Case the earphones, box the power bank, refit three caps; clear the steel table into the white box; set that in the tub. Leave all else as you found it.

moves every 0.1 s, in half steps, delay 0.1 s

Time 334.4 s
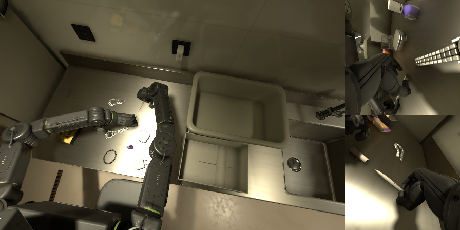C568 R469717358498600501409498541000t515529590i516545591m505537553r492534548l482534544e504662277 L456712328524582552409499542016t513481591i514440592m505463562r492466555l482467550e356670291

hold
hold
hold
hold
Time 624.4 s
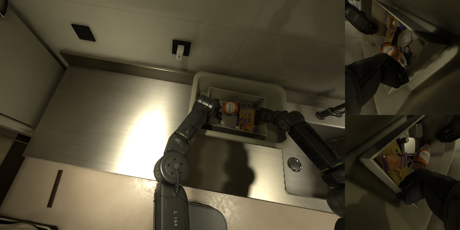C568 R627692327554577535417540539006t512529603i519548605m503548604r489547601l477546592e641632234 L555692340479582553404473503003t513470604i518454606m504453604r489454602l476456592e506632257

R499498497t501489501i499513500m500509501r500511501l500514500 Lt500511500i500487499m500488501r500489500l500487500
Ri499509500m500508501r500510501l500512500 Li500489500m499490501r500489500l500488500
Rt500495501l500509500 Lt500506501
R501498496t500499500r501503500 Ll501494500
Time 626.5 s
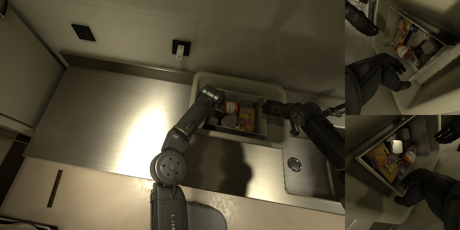C568 R627671326554576535418540540026t513520604i518559605m503559605r490560602l476561592e643621233 L555671340479582553404473503027t513480605i518441605m503441605r489441602l477439592e503621257

R487390429e549430463 L487390429
R484406405e562432450 L484406405
R483418392e564440444 L480420393
R483434395e555450446 L480434396
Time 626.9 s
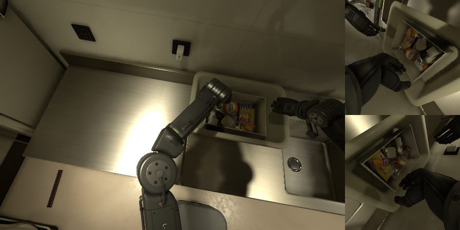C568 R625651316555576535418540540026t513520604i518559605m503559605r490560602l476561592e654607224 L553651329479582553404473503027t513480605i518441605m503441605r489441602l477439592e490606252

R488448410 L483448410
R491466441 L489466440
hold
R499494487
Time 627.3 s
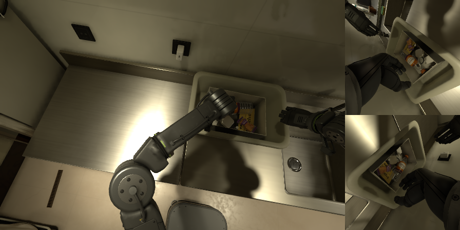C568 R623643302555576535418540540026t513520604i518559605m503559605r490560602l476561592e660602218 L551643316479582553404473503027t513480605i518441605m503441605r489441602l477439592e482601247

hold
hold
hold
hold
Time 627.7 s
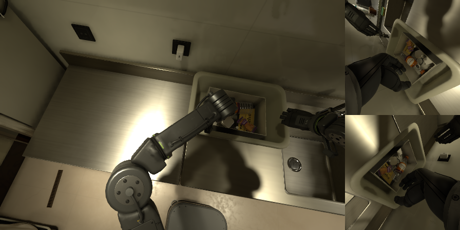C568 R623642302554576535418541540026t513520604i518559605m503559605r490560602l476561592e660601218 L551642316479582553404473503027t513480605i518441605m503441605r489441602l477439592e482601247

hold
R497500498
L499500497
hold
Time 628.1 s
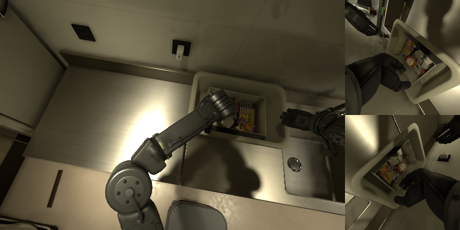C568 R622642302554576535418541540026t513520604i518559605m503559605r490560602l476561592e660601218 L551642316479582553404473503027t513480605i518441605m503441605r489441602l477439592e482601247

L498498496
hold
hold
hold
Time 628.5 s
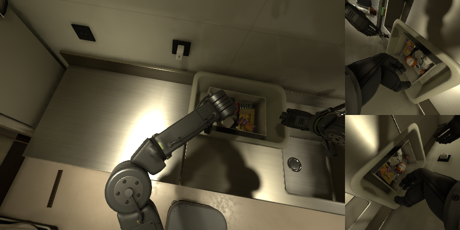C568 R622642302554576535418541540026t513520604i518559605m503559605r490560602l476561592e660601218 L550642315479582553404473503027t513480605i518441605m503441605r489441602l477439592e481601247

hold
hold
hold
hold
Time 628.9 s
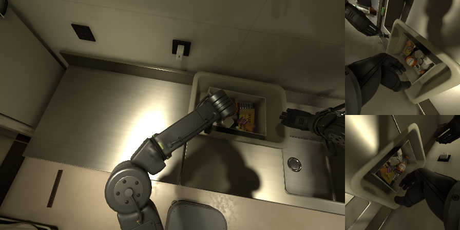C568 R622642302554576535418541540026t513520604i518559605m503559605r490560602l476561592e660601218 L550642315479582553404473503027t513480605i518441605m503441605r489441602l477439592e481601247

done
